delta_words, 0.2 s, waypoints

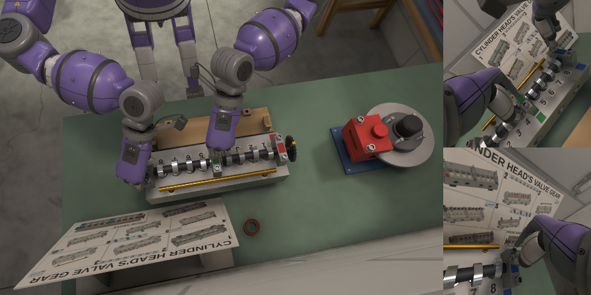R -167 704 193, 0 100 0, -37 0 -93, 9, tips 15 29 125, 15 64 126, 7 43 69, -10 40 65. L 5 696 274, 1 100 0, 17 0 99, 17, tips 14 -24 124, 16 -69 126, 6 -44 75, -10 -40 66. Base. Camera 868, 2 93 36, 100 -3 0

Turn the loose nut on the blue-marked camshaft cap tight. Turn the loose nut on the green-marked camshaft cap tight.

R right 0 cw 1 close 1t500501500i500499500m499500502r500500500 L up 1 ccw 1 close 1t500500500i500500500m500500500r500500500 B500500500
